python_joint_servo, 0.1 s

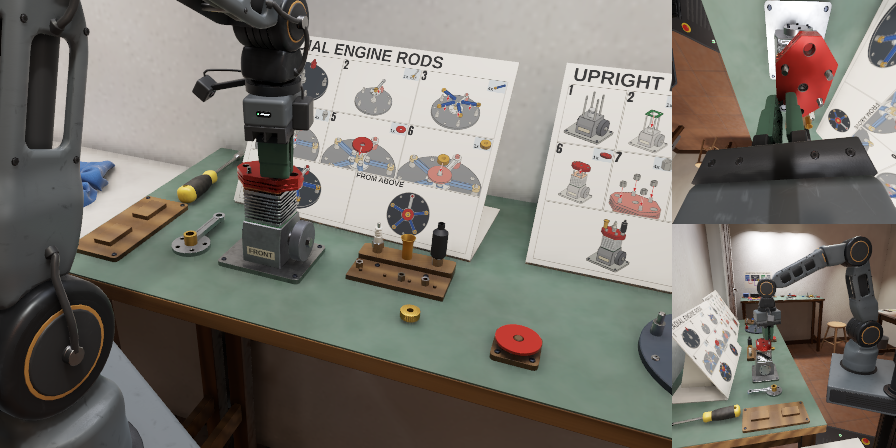R joints -24 10 107 -1 63 74, 431 160 160, 0 -1 -100, 77 64 0, 9. Torso joints 462. Base. Camera -5 -469 488, 57 66 -48, 76 -65 2
arm.servo_j([-0.410, 0.167, 1.874, -0.011, 1.102, 1.295])
arm.gripper.move(0.009)
torso.move(0.462)
base.move(0.000, 0.000, 0.000)

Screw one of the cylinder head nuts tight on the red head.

arm.servo_j([-0.413, 0.166, 1.875, -0.016, 1.100, 1.815])
arm.gripper.move(0.006)
